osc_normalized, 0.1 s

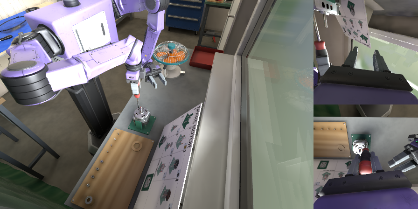R 387 -69 229, 0 0 -100, -33 95 0, 30. L 445 68 174, 80 -60 -6, 60 80 -1, 46. Base. Camera 721 -513 755, -29 58 -76, 89 46 1

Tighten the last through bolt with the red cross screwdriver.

[-0.006, 0.006, 0.001, 0.000, 0.000, 0.343, 0.99, 0.000, 0.000, 0.000, 0.000, 0.000, 0.000, 0.02, 0.000, 0.000, 0.000]
